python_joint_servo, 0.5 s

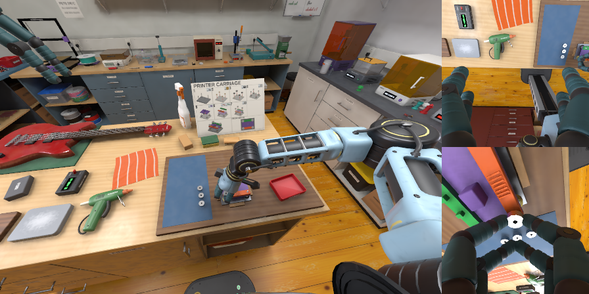R joints 91 44 -105 124 -102 61 104, 393 -63 951, 11 27 -96, -92 39 0, 13, tips 18 -15 130, 19 15 130, -19 5 126, -19 -4 126. L joints 153 30 -139 59 -42 111 -75, 476 304 1351, 0 0 -100, 0 -100 0, 112, tips 19 66 131, 19 -66 131, -19 -66 131, -19 66 131. Torso joints 746. Base. Head -10 45. Camera 134 -14 1449, 69 -12 -71, -17 -98 0
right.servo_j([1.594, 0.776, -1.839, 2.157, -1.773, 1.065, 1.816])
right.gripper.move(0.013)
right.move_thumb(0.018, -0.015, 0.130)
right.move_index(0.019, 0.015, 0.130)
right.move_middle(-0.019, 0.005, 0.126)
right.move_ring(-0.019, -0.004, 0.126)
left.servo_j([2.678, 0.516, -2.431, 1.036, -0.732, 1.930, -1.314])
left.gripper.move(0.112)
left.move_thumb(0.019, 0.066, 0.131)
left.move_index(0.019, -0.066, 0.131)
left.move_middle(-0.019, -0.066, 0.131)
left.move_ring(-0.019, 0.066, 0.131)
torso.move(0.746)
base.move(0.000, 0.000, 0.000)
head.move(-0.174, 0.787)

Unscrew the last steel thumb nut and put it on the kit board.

right.servo_j([1.577, 0.764, -1.817, 2.078, -1.595, 1.077, 1.261])
right.gripper.move(0.000)
right.move_thumb(0.018, 0.014, 0.113)
right.move_index(0.019, -0.028, 0.098)
right.move_middle(-0.019, -0.025, 0.103)
right.move_ring(-0.019, 0.026, 0.101)
left.servo_j([2.676, 0.515, -2.431, 1.034, -0.732, 1.930, -1.315])
